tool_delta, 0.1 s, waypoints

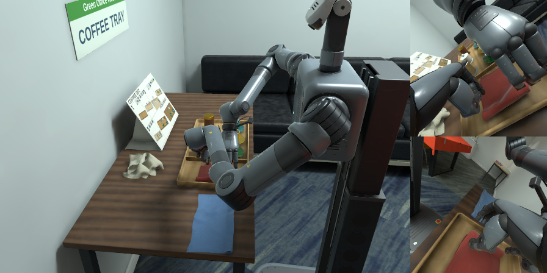R 103 776 1154, 3 100 -7, -12 -7 -99, 46, tips 17 16 123, 26 78 125, 6 78 125, -15 78 121. L -11 777 1167, 4 100 8, -12 8 -99, 0, tips 23 -44 81, 23 -47 124, 6 -44 75, -13 -40 67. Base. Camera 868, -1 49 87, 100 2 0

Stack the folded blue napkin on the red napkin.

R502522497504500500501t500500500i500500500m500500500r500500500 L503536494494502499500t501501499i500501500m500500500r500500500 B500500500
